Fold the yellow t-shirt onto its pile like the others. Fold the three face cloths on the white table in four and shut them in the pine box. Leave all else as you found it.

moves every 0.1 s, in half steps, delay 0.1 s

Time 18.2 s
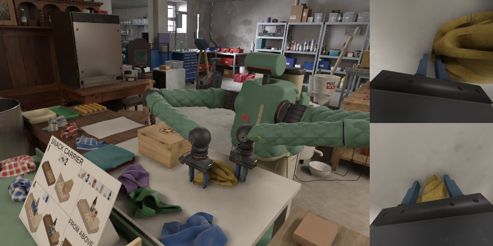C520 R518655477500600500427500568061e460587588 L565654484498600500427499568018e673567426

hold
R500496502500500500497 L504504500498500498497
hold
R500496502500500500497 L502502502500500498497
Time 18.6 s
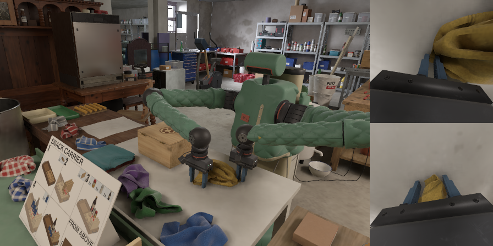C520 R518655477500600500427500568055e460587588 L565654484499600500427499568013e673567426

hold
R500498502500500500497 L502502502498500498497
hold
R502498504498500500497 L502502502500500500497
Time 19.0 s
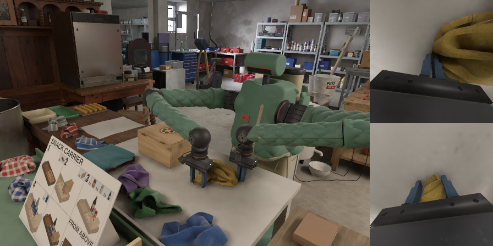C520 R518655477500600500427500568049e460587588 L565654484499600500427500568006e673567426

hold
R500496502500500500497
hold
R500498502500500500497
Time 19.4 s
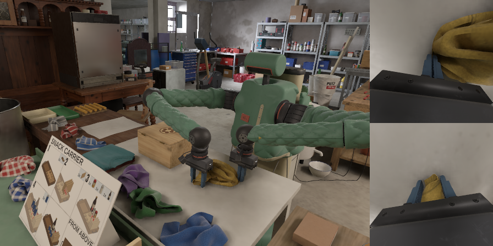C520 R518655477500600500427500568043e459587588 L565654484499600500427499568002e673568426

hold
R500496502500500500497
R500496502
R500498502500500500497
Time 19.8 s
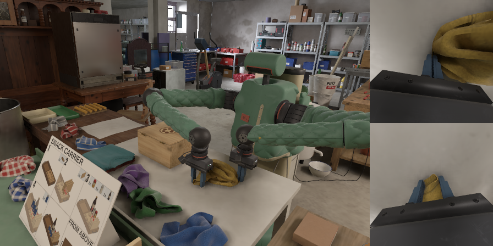C520 R518655477500600500427500568038e460587588 L565654484499600500427499568002e673568426

hold
R500498502500500500497
hold
R502496502500500500497
